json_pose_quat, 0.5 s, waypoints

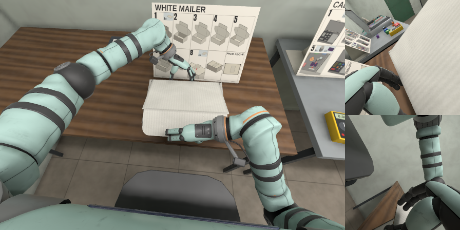R 274 9 158, 15 47 -87, -16 88 45, 40, tips 15 14 104, 18 66 106, 3 66 105. L 542 18 95, -24 0 -97, -7 100 2, 68, tips 12 1 105, 17 -80 106, 3 -80 105. Base. Head 6 54. Camera 129 7 568, 47 6 -88, 10 -100 -1
{"right": {"position": [0.274, 0.009, 0.158], "rotation": [0.094, -0.061, 0.965, 0.238], "gripper": 0.040, "thumb": [0.015, 0.014, 0.104], "index": [0.018, 0.066, 0.106], "middle": [0.003, 0.066, 0.105]}, "left": {"position": [0.542, 0.018, 0.095], "rotation": [0.120, 0.037, -0.992, -0.004], "gripper": 0.068, "thumb": [0.012, 0.001, 0.105], "index": [0.017, -0.080, 0.106], "middle": [0.003, -0.080, 0.105]}, "base": [0.000, 0.000, 0.000], "head": [0.098, 0.949]}

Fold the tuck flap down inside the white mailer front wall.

{"right": {"position": [0.288, 0.009, 0.155], "rotation": [0.089, -0.060, 0.965, 0.240], "thumb": [0.009, 0.012, 0.105], "index": [0.018, 0.065, 0.106], "middle": [0.003, 0.065, 0.105]}, "left": {"rotation": [0.123, 0.040, -0.992, -0.006], "thumb": [0.013, 0.000, 0.105]}, "head": [0.109, 0.945]}
